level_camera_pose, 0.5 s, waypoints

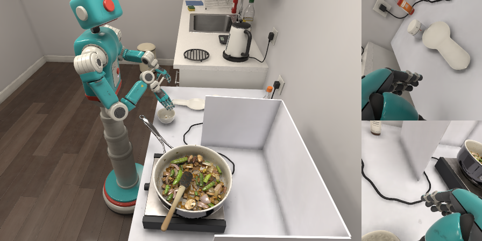R -54 653 872, 30 89 34, 58 12 -81, 63, tips 10 -8 81, 14 69 82, 2 70 83, -9 70 80, -19 69 67. L -101 698 1138, 0 100 0, -100 0 5, 63, tips 10 8 81, 14 -69 82, 3 -70 83, -8 -70 80, -19 -69 68. Camera 813, 1 66 75, 100 -1 0
R487663468530589534558512419063t500500500i500500500m500500500r500500500l500500500 L475675534500600500400500505063t500500500i500500500m500500500r500500500l500500500

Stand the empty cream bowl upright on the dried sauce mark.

Rt500500499m500499500r500500501
